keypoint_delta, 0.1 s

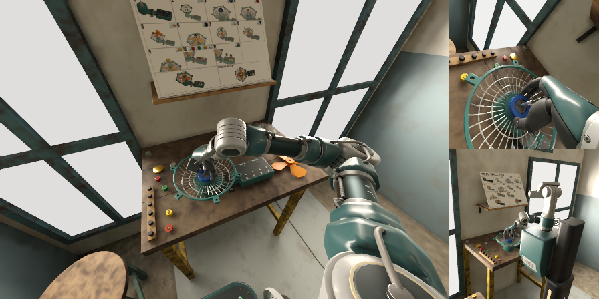R -74 403 340, 0 100 0, -72 0 69, 46, tips 14 14 124, 24 75 125, 6 75 125, -10 41 57, -22 41 52. Base. Head -21 43. Camera 498, -1 66 75, 100 2 0

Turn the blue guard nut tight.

R499502500503499496496499503t499500500i500503500m500503500r500500500l500500500 B500500500
